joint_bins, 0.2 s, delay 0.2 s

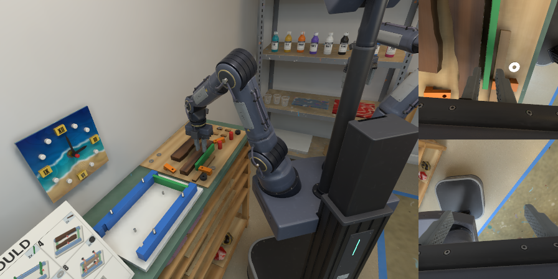R joints -19 -11 -16 100 -23 92 3, 312 -317 1135, 0 0 -100, 0 -100 0, 110. L joints 32 -1 -2 118 -21 53 -60, 286 415 953, 0 0 -100, -60 -80 0, 22. Torso joints 495. Base. Camera -591 507 1591, 82 -12 -56, -20 -98 -7

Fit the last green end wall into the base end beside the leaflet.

128 128 128 128 128 128 128 255 128 128 128 128 128 128 128 51 128 128 128 128
